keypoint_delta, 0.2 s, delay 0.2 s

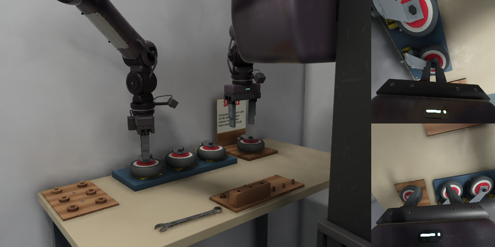R 172 219 1074, -1 100 1, -86 0 -51, 65. L -123 282 956, 0 100 0, 22 0 -98, 12. Base. Camera 1202, -1 20 98, 100 3 0

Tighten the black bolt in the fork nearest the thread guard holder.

R588506481494499517507499481 L501502500498499512504499490 B500500500
